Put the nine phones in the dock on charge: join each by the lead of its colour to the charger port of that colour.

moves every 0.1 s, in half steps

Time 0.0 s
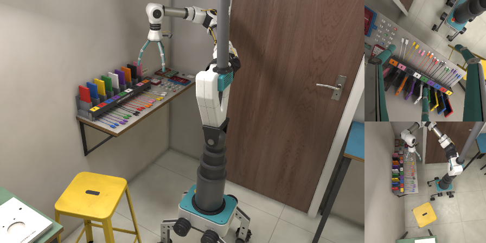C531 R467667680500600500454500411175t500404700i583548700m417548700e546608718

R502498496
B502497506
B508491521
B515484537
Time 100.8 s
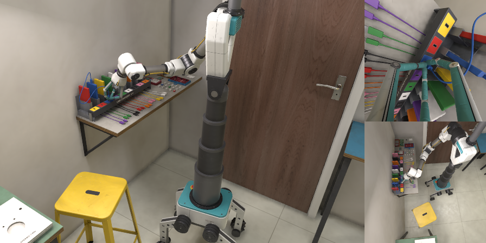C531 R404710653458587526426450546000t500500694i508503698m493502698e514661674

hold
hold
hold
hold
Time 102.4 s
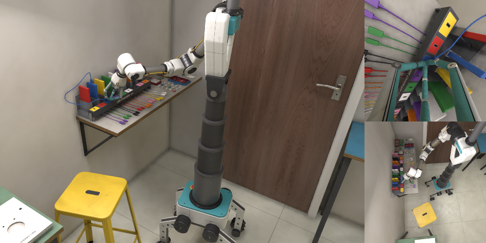C531 R404711653459587526426451546000t500496698i507503700m494503700e514661674

R504486494
R504484494m508497497
Rt500501499
R502492496
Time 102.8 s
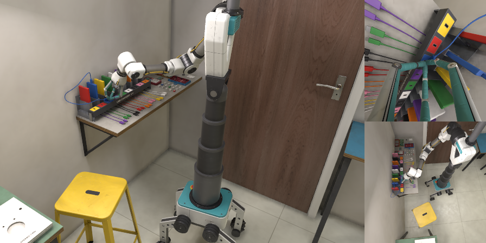C531 R404709653459587526426451546000t500496698i507503700m494503700e514661674

Rm507497497
Ri494498498
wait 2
R500480494t500501500m506498498
R496466492498502498500t500496501i499500499m502501499
R482464488496504498500t500490501i505504499m495505499
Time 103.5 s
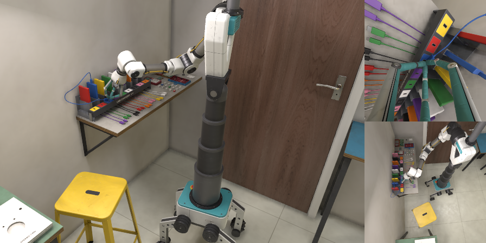C531 R404707652459588526426452547000t500496698i507503700m494503700e513660674

R470474487492506496500t500487501i508506500m491507500
R474486489
Rm495502500
R496496496m499500500
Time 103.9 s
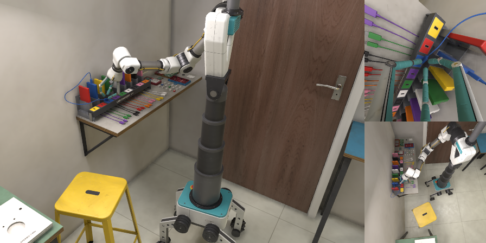C531 R400704651461589524426455550022t500483699i514508700m485509700e509658671

hold
Rt500501500m501499500
hold
hold
R500502500494500502500
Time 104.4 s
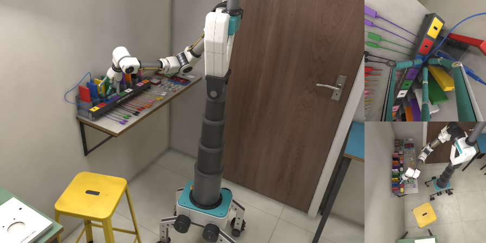C531 R400704651461589523426455550020t500484699i514509700m486508700e508658671

R498506502488498504500
R498512506480496508500
R496514508476496509500
R498518508476496509500
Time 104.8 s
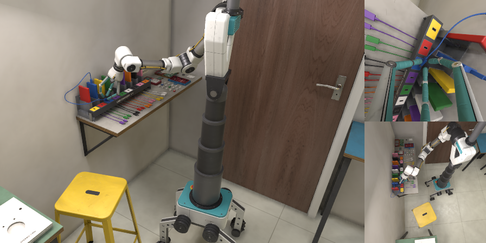C531 R399706651457590512427458554020t500484699i514509700m486508700e512660674

R496518506480496508500
R496520502
R496520502
R498514500498500502500
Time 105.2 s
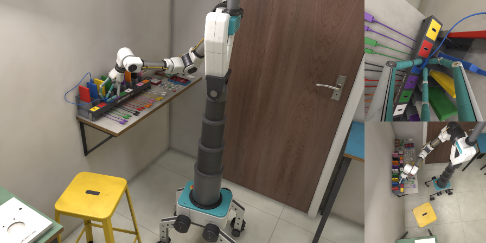C531 R398710652455589505427460556020t500484699i514509700m486508700e516661676

hold
hold
Rt500502500i497498500m502498500
Rt500504500i495497500m504497500
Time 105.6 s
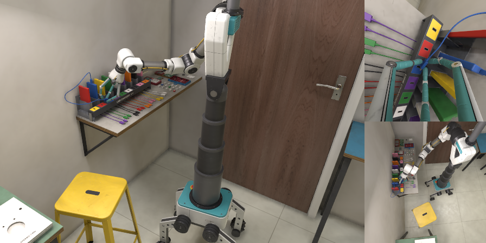C531 R398711652454589505428460556018t500485699i513508700m487507700e516661676

Rm504498500
Rt500504500i495497500m505498500
Rt500499500i495497500m505497500
Ri495496500m501499500
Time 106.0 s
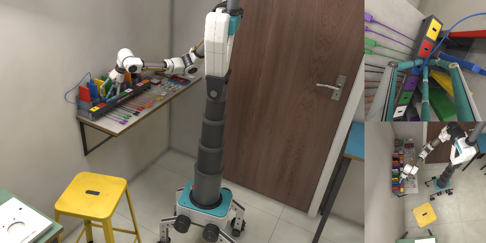C531 R398711652454589505428460556010t500486700i508505700m492505700e516661676

Ri494496499
Rt500505499i496497498m504497498
Rt500510497i492495496m510494496
Rt500514496i489492494m515491494
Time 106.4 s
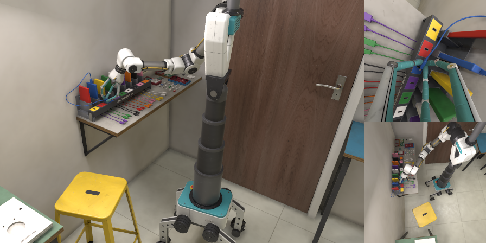C531 R398711652454589505428460556005t500487699i504504699m494504699e516661676

R502496498m512492495
R508486494i489491494e500496510
R514476490t500511496
R516468488
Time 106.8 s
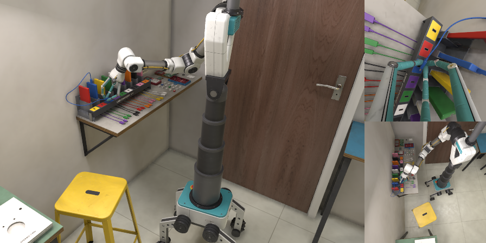C531 R399709651454589505428460556004t500487699i504504699m495504699e517661677

R518468488
R512476490
hold
Ri490490494m510491495
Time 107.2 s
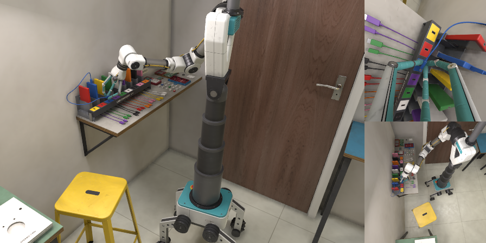C531 R401705650454589505428460556004t500487699i504504699m495504699e517661677

hold
hold
R520498490496506502500
R540498483492512506500
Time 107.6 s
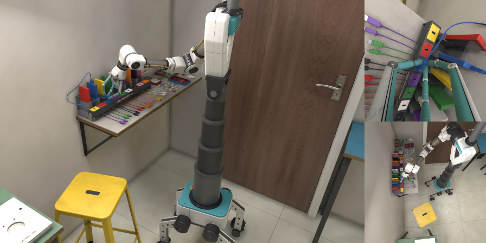C531 R402705649454589505429460558004t500487699i504503699m495504699e518661677

R569500474486520510500i491490495
R591500468480524512500
R605506466476530513500e618546491
R611512467474534515500e632544487
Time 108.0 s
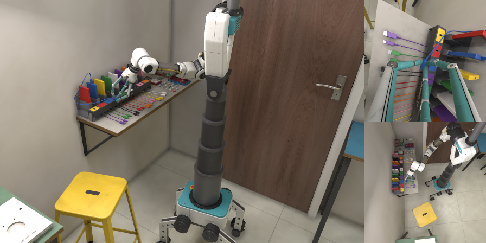C531 R417706644448586501441463572004t500487699i504503699m495504699e532668676

R609522473474534515500
R604528480474534515500
R596536488474534515500
R594542494474534515500
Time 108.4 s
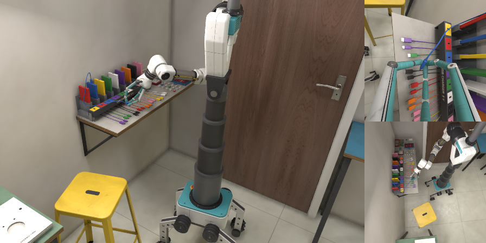C531 R431710641442581499458470586004t500487699i504503699m495503699e556674671

R592546498474534517500e649502467
R590548500474534517500e647494461
R590550500474534517500t500512496i492490495m509491495e645486453
R588550500474534515500e637480443
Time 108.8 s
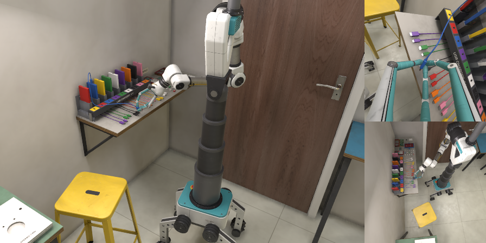C531 R448719641433574500481483597004t500487699i504503699m495503698e580674665

R578550500476532515500e621476439
R566546500480528514500
R548544501484522510500
R534542503488518508500
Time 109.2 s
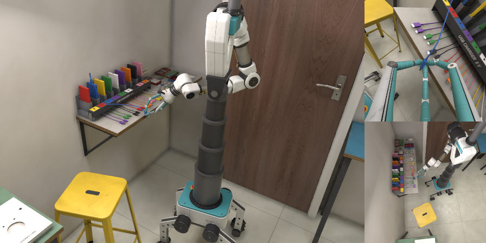C531 R458726642428569502497495600004t500487699i505503699m495503698e598671654

R520540506490514506500
R510542506492512506500
R504542506494510506500
R502538506494510504500t500509497i494492497m506493497
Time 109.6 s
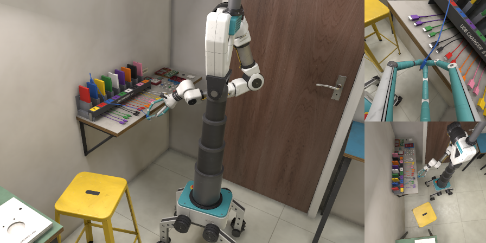C531 R460733643426567503504499600004t500487699i505503699m495503698e602670647

R502526504t500503499i498497499m502498499
Rt500499500i501500500m499500500
Rt500499500i501501500m499501500
Rt500499500i502501500m498501500
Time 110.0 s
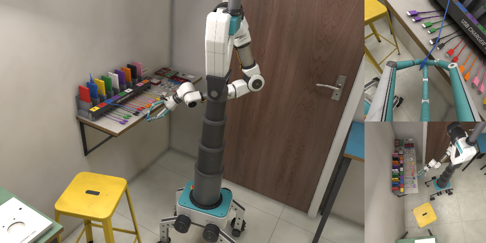C531 R460736644426567504506501600008t500484699i506504699m494504699e602670644

Rt500498500i502501500m498501500
Rt500495500i507503500m493503500
Rt500494500i509505500m491504500
Rt500497500i508504500m492504501
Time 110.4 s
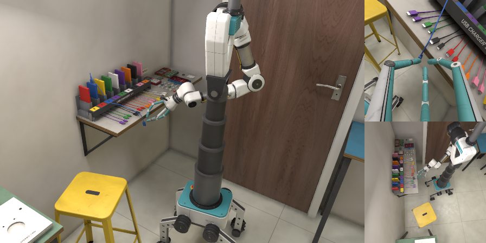C531 R460736644426567504506501600020t500480699i512507699m488507699e602670644

Rt500501500
Ri502501500
hold
hold
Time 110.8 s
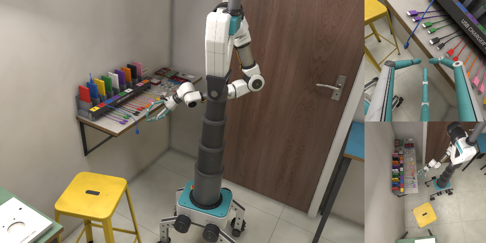C531 R460736644426567504506501600025t500481699i516509699m484509700e602670644

hold
hold
R498500498i502501501
R496500498
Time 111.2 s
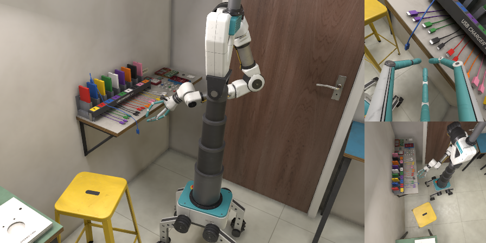C531 R460736644426567504506501600025t500481699i516509699m484509700e602670644

hold
R496498500
Re500500512
R498498500i503502501
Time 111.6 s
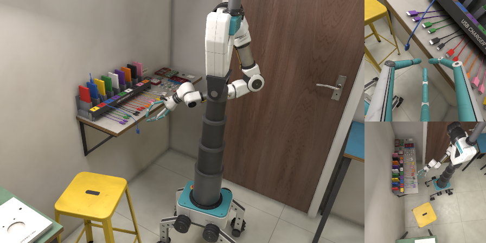C531 R460736644426567504506501600024t500481699i515509699m484509700e602670644

Ri504502501
hold
R498498498i505503502
R500496494510492498500
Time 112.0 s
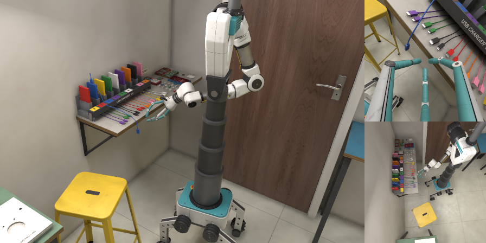C531 R460736644426567504506501600024t500481699i515508699m484509700e602670645

R502492488522484493500
R502488480538474487500i506503501
R505486472552466483500e477506535
R507486466560458479500i502501500
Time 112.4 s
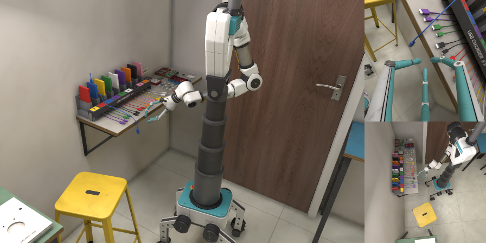C531 R461735641430571509490478597029t500481699i521512701m484509700e600671648

R509484466567456478500i497498499
R509484466569454478500
R509484466571452478500i497498499
R509484464571452478500e456514517
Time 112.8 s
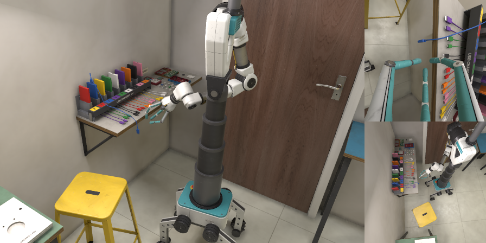C531 R462733637435574518465450579026t500481699i518510700m484509700e594673652

R509486464569452476500e454514513
R507488464569452476500e454514511
R503492466569450476500m501500500
R499496468567448478500t500504499i494497498m506497498
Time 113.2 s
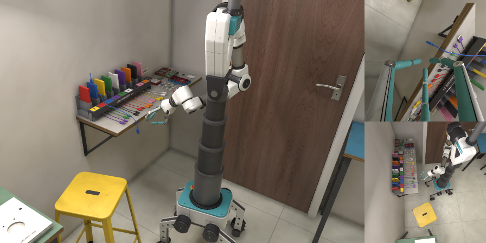C531 R464731631439572532436431534026t500481699i517510699m484509700e586675654

R495502470565448478500t500501500i499499500m501500500
R491508470563446477500m499500500e448508519
R487510472563444475500i502501501e437506531
R485514476563442475500e437504535
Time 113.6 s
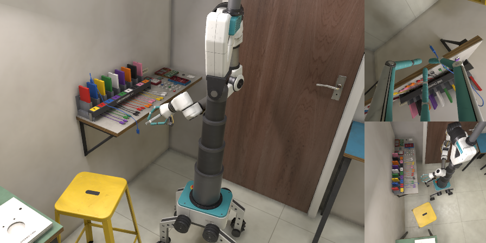C531 R462732627437568538424437486023t500482699i516509699m485509699e577677656

R482516480561442475500e441502531
R480518480559442475500
R478518479559442473500
R478518479559442473500
